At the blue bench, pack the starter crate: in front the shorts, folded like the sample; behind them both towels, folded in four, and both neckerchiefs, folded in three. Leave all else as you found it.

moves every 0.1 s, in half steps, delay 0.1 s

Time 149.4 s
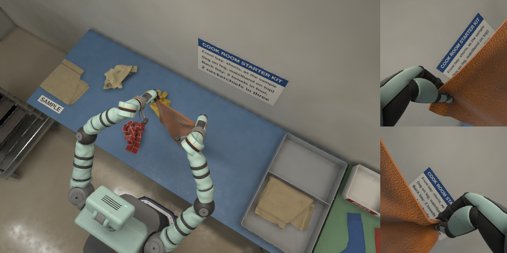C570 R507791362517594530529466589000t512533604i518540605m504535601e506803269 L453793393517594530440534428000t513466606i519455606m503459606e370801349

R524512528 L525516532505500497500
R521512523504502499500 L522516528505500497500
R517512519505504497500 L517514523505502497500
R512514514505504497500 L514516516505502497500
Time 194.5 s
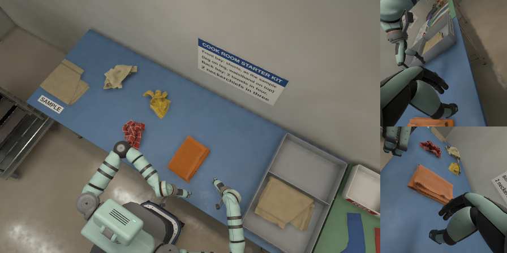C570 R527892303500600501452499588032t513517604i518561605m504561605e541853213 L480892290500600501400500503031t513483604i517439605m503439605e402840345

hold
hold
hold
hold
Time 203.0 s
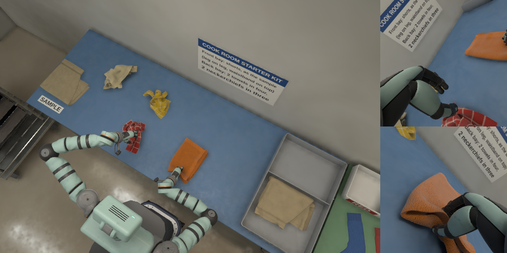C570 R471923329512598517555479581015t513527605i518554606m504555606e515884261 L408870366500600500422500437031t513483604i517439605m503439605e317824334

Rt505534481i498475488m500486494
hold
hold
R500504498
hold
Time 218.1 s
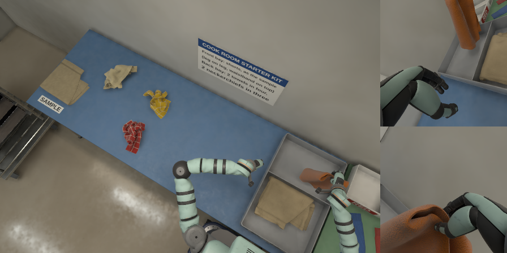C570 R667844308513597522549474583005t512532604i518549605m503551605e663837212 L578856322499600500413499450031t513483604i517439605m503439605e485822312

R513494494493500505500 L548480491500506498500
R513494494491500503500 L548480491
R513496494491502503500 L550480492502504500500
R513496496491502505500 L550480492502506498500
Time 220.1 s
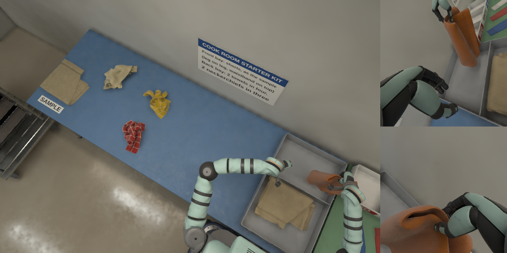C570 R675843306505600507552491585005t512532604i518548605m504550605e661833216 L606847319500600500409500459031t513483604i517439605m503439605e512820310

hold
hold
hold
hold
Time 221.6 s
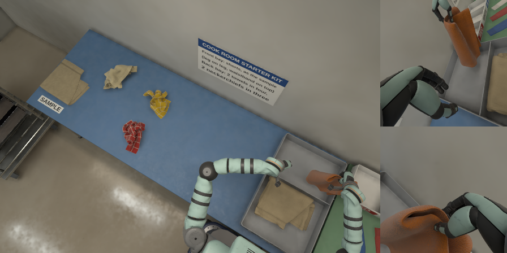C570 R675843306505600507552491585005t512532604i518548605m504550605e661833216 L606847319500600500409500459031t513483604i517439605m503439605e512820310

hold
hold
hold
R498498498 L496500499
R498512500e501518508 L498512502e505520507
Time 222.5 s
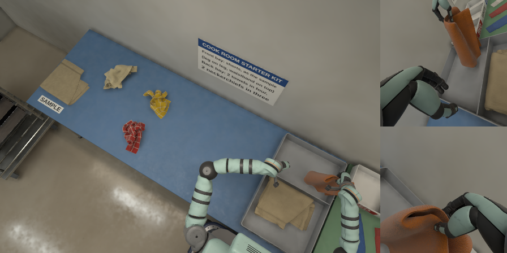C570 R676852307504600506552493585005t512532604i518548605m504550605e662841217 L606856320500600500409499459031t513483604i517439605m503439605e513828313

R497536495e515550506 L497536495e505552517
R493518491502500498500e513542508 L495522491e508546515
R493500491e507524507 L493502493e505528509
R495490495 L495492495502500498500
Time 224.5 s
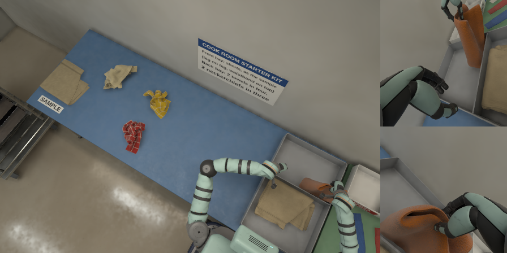C570 R671863297501600501552498586005t512532604i518548605m504550605e669853210 L606863319500600500409500459031t513483604i517439605m503439605e513840317

R502506502 L498498500
R508508515
R511510522
R512510524
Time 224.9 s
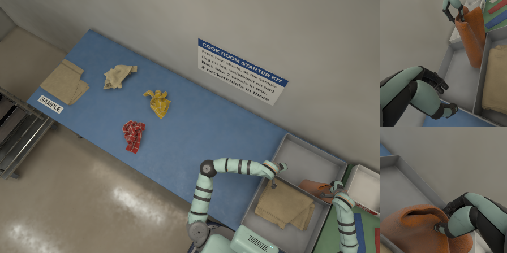C570 R673865299500600500552500585005t512532604i518548605m504550605e669854212 L606863319500600500409500459031t513483604i517439605m503439605e513840317

R513508522500500500500
R511508522
R511508522
R513508522
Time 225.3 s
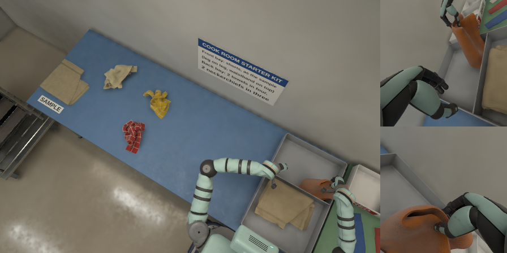C570 R676868304500600500552501586005t512532604i518548605m504550605e667856216 L606863319500600500409500459031t513483604i517439605m503439605e513840317

R513510522
R510512524
R512514524502500498500
R513514522
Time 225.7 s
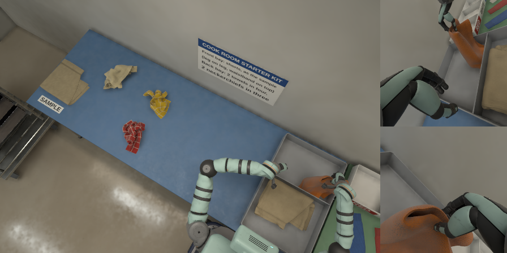C570 R679872310500600500552500586005t512532604i518548605m504550605e665857221 L606863319500600500409500459031t513483604i517439605m503439605e513840317

R513514522502500498500
R513514522503500496500
R510516524505500497500
R513516522
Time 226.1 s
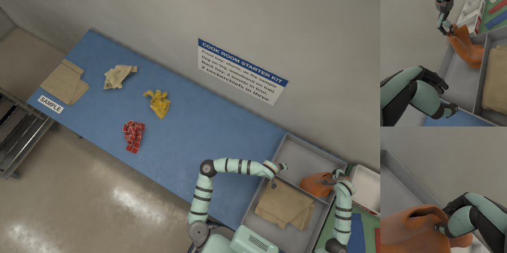C570 R683876315501600502552498586005t512532604i518548605m504550605e663859225 L606863319500600500409500459031t513483604i517439605m503439605e513840317

R513516522502500498500
R513516522502500498500
R509514520502500498500
R506508515502500498500
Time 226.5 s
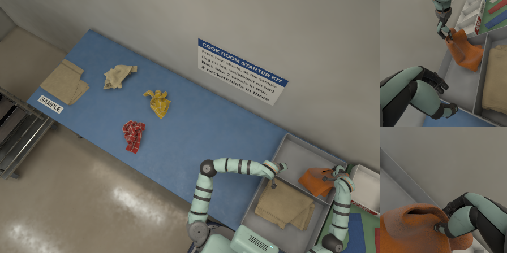C570 R686881322502600503552496586005t512532604i518548605m504550605e659861231 L606863319500600500409500459031t513483604i517439605m503439605e513840317

R505504507
hold
hold
R496496497
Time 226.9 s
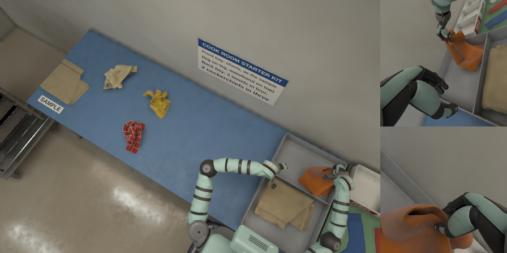C570 R687882323502600504552496585005t512532604i518548605m504550605e659861232 L606863319500600500409500459031t513483604i517439605m503439605e513840317

hold
hold
hold
hold
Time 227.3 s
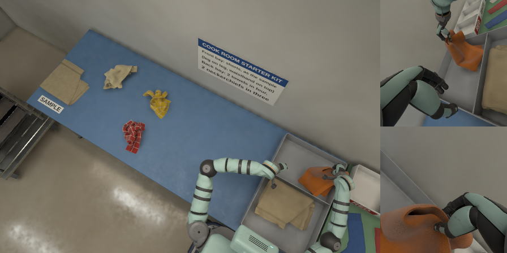C570 R687882323502600504552495585005t512532604i518548605m504550605e659861232 L606863319500600500409500459031t513483604i517439605m503439605e513840317

hold
R498506498e498516510 L498506500e506512503
R498524500e502544514 L500524502498500502500e509530509
R500544502e505568519 L502542502e510550516
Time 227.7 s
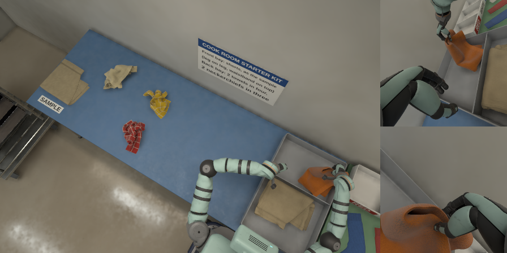C570 R687885323502600504552495586005t512532604i518548605m504550605e659866233 L606866320500600500409500459031t513483604i517439605m503439605e514843318

R500550502e507574517 L502548502e507552517
R498542500e510568514 L498542500e503546517
R497528495500500500500e512560514 L495528495e504540515
R495514491e512556516 L495518493e506536515
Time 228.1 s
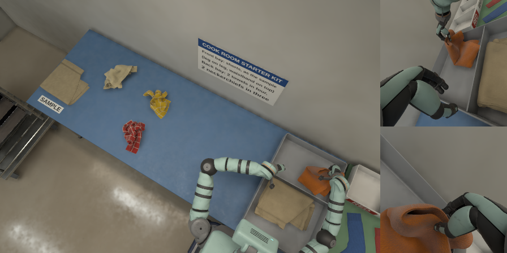C570 R688895324502600504552496585005t512532604i518548605m504550605e661878234 L606876320499600499409499459031t513483604i517439605m503439605e514851321

R495498493500500498500e508538515 L495502493502500498500e507522509
R495488495e500514512 L495490495
Re495498507
hold
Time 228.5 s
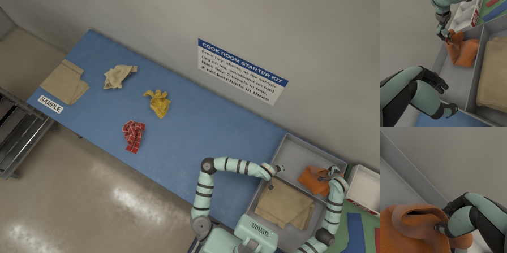C570 R687895323503600504552495585005t512532604i518548605m504550605e664887236 L606877320500600500409500459031t513483604i517439605m503439605e514855323

hold
hold
hold
hold
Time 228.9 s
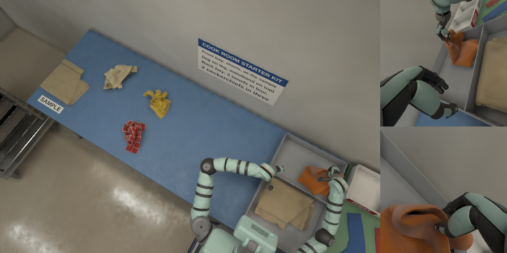C570 R687895323503600504552495586005t512532604i518548605m504550605e664886236 L606877319500600500409500459031t513483604i517439605m503439605e514854323

hold
hold
hold
hold
hold
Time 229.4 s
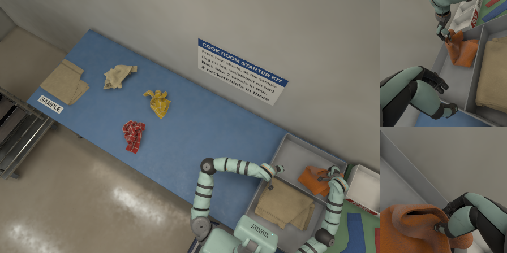C570 R687895323503600504552495586005t512532604i518548605m504550605e664886236 L606877319500600500409500459031t513483604i517439605m503439605e514854323

hold
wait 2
Re503486496
Re510466485
Re513456482
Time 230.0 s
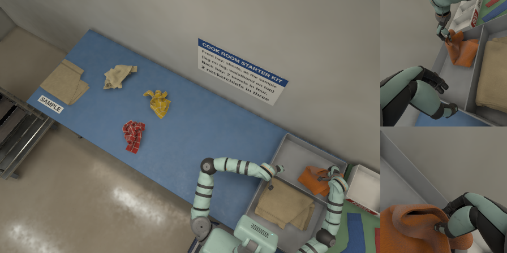C570 R687895323503600504552495586005t512532604i518548605m504550605e664885235 L606877320500600500409500459031t513483604i517439605m503439605e514854323

R498494498e509454483
Re504456486
Re502454490
R496496497e499458494
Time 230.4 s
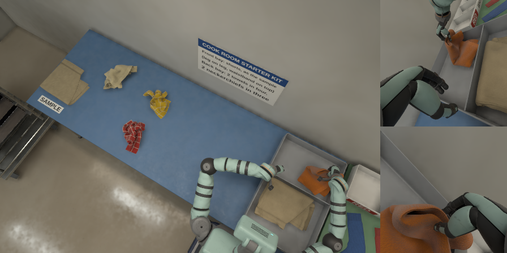C570 R687895323503600504552495585005t512532604i518548605m504550605e667872230 L606877319500600500409500459031t513483604i517439605m503439605e514855323

Re495456493
Re494464499
hold
R498498498
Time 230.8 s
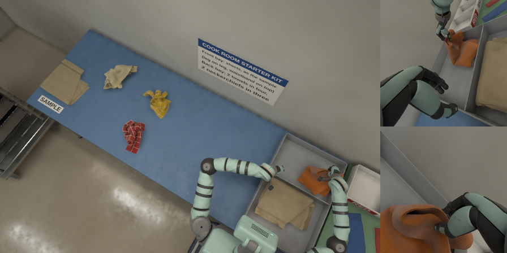C570 R687895323503600504552495585005t512532604i518548605m504550605e667865228 L606877319500600500409500459031t513483604i517439605m503439605e514854323

hold
hold
hold
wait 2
R500500502502500500500
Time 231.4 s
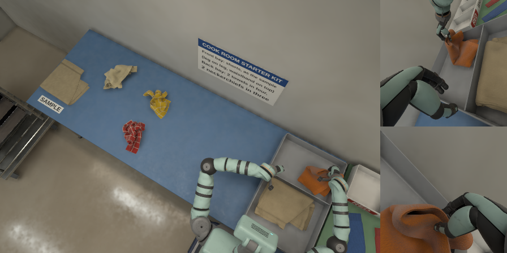C570 R687895323503600504552495585005t512532604i518548605m504550605e667865228 L606877319500600500409500459031t513483604i517439605m503439605e514855323

R503504507
R506508511
R508510513500500498500
R508512515502500498500
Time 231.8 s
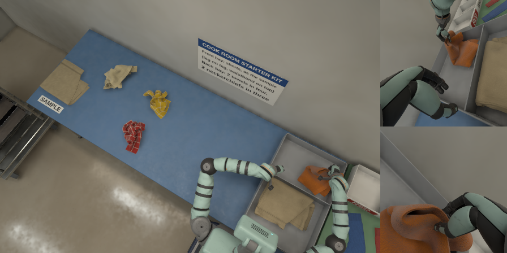C570 R689897325502600505552495585005t512532604i518548605m504550605e667866229 L606877319500600500409500459031t513483604i517439605m503439605e514855323

R508512515
R506514515502500498500
R506514515
R508514513502500498500
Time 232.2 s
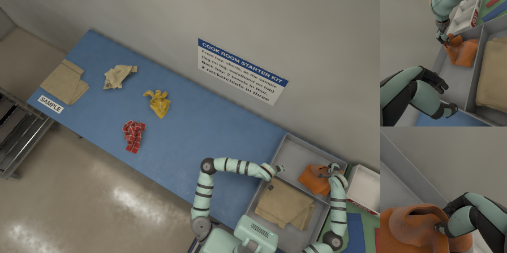C570 R691901329503600506552493585005t512532604i518548605m504550605e665868233 L606877319500600500409500459031t513483604i517439605m503439605e514855323

R508514513
R506516513502500498500
R506516511
R504516511505500497500
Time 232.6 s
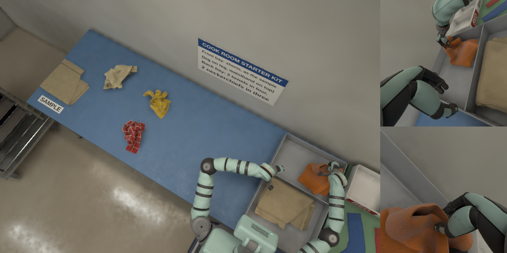C570 R693905333504600507551492585005t512532604i518548605m504550605e663871237 L606877319500600500409500459031t513483604i517439605m503439605e514855323

R504516511
R505516509505500497500
R505516509505500497500
R505518509505500497500
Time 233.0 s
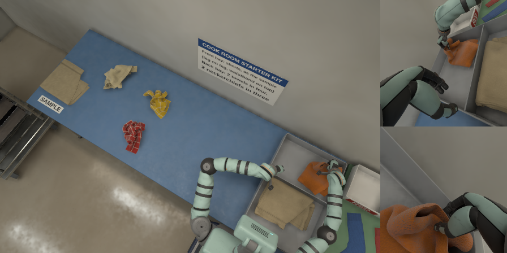C570 R695909336506599510551488585005t512532604i518548605m504550605e661874239 L606877319500600500409500459031t513483604i517439605m503439605e514855323

R504518511505500497500m500487494
R505518509505500497500
R503518507505500497500
R501514504505500497500
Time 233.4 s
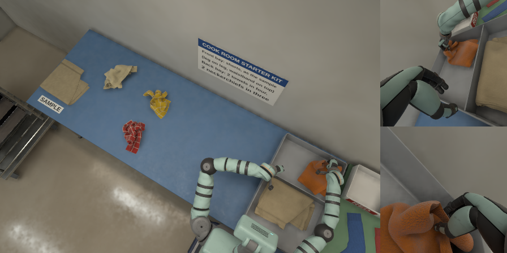C570 R697915339508599514551484585005t512532604i518548605m502550605e659878242 L606877319500600500409500459031t513483604i517439605m503439605e514855323

R500510502
Ri499477488
R496498497502500500500
hold
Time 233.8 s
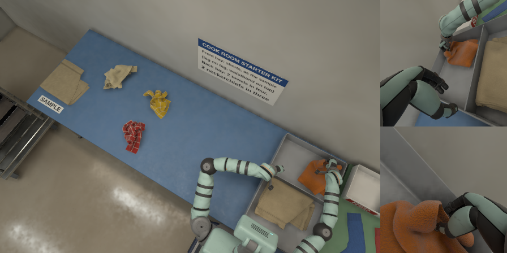C570 R697916340509598515551483584005t511532604i517548605m502550605e659879243 L606877319500600500409500459031t513483604i517439605m503439605e514855323

hold
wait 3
R495498493
hold
R497496495
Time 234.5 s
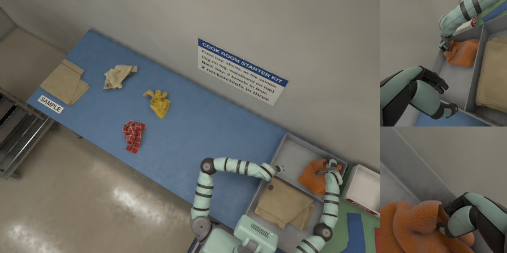C570 R697917340509598515551482584005t511532604i517548605m502550605e659879242 L606877319500600500409500459031t513483604i517439605m503439605e514855323

hold
hold
hold
R499492496
R498486498
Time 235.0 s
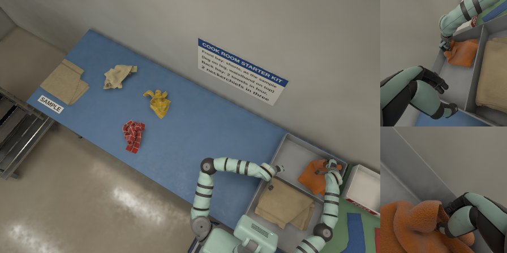C570 R697916340509598515551482584005t511532604i517548605m502550605e659879242 L606877319500600500409500459031t513483604i517439605m503439605e514855323

R498482500
R498478500
R500474500
R500474500
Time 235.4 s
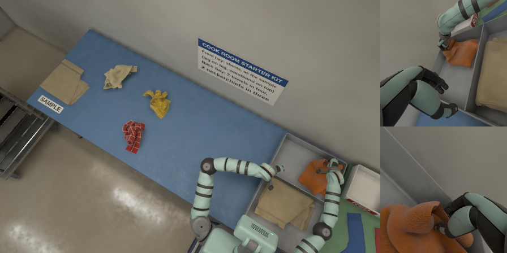C570 R698913340508598515551482584005t511532604i517548605m502550605e658878243 L606877319500600500409500459031t513483604i517439605m503439605e514855323

R500474500
R500476500
R498480500
R497484495
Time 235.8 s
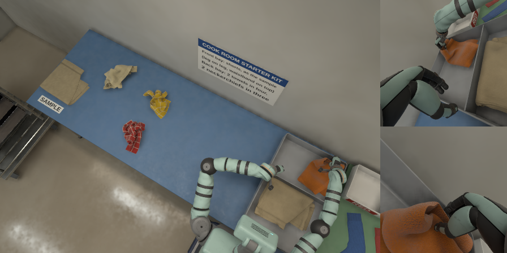C570 R699908342508598515551482584005t511532604i517548605m502550605e655875247 L606877319500600500409500459031t513483604i517439605m503439605e514855323

R495490495
hold
hold
hold
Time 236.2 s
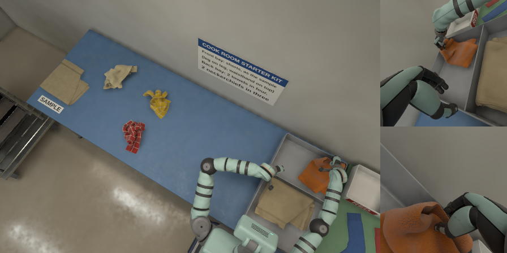C570 R699907342509598515551482584005t511532604i517548605m502550605e653875248 L606877319500600500409500459031t513483604i517439605m503439605e514855323

hold
hold
R495496491
hold
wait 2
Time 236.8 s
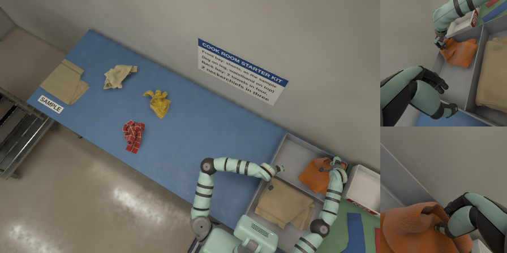C570 R699907342509598515551482584005t511532604i517548605m502550605e654875247 L606877319500600500409500459031t513483604i517439605m503439605e514855323

hold
R495496493t505530484i499480490m502489495
Rt503513494i500493496m501499498
R493494493t501491500i500509500m501509500
Rt501484501i499514500m500512500
R495496493t501482501i500515500m500512500
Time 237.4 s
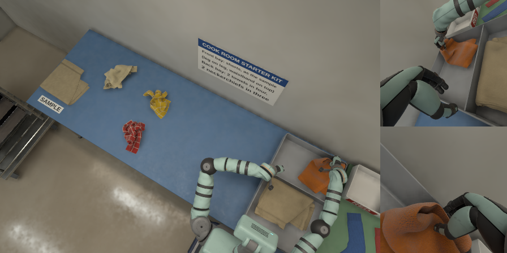C570 R699907341509598515551482584018t512526604i518556605m503557605e655875247 L606877319500600500409500459031t513483604i517439605m503439605e514855323

Rt501486500m500507500
Rt500495500i500503500m500502500
hold
Rt500502500i500498500
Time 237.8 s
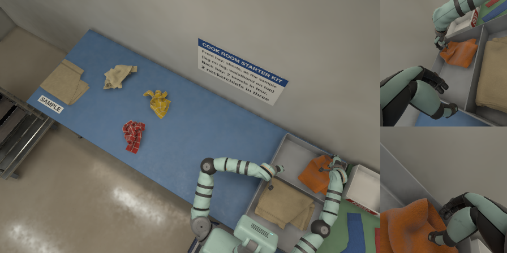C570 R699907341509598515551482584037t513514605i518564605m503563605e655875246 L606877319500600500409500459031t513483604i517439605m503439605e514855323

R495496493
Rt500501500
R495496493
R495496491
hold
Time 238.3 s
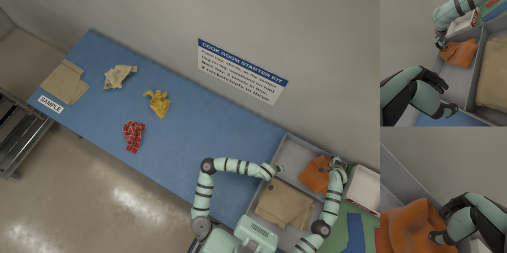C570 R699907341509598515551482584035t513515604i518563605m503563605e655875246 L606877319500600500409500459031t513483604i517439605m503439605e514855323

R493494493
hold
hold
R495496493
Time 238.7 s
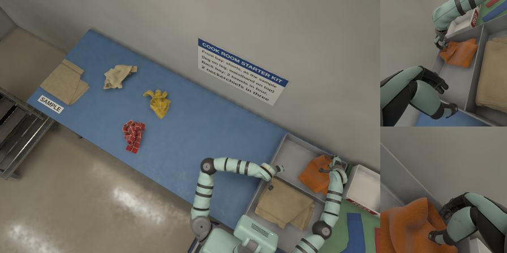C570 R699906341509598515551482584035t513515605i518563605m503563605e656874245 L606877319500600500409500459031t513483604i517439605m503439605e514855323

hold
hold
hold
R495488495
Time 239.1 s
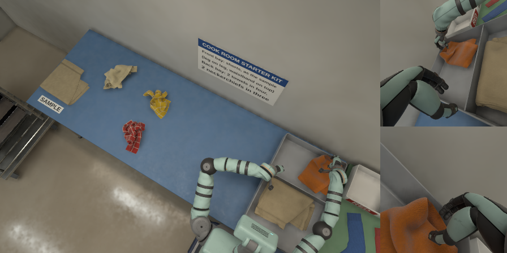C570 R699906340509598515551482584035t513515605i518563605m503563605e657874245 L606877319500600500409500459031t513483604i517439605m503439605e514855323

R495478493
R493468491
R492462487e496480501
R492460485e499478496
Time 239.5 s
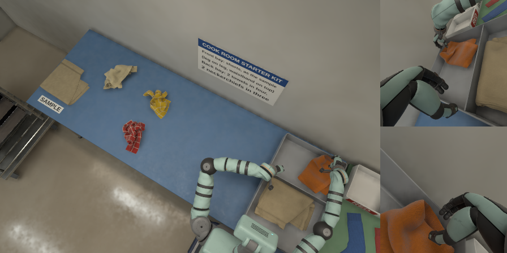C570 R698902340508598515551482584035t513515605i518563605m503563605e657871243 L606877320500600500409500459031t513483604i517439605m503439605e514854323

R491462482
R491468480498500500500
R491470480498498502500
R488472474495494503500
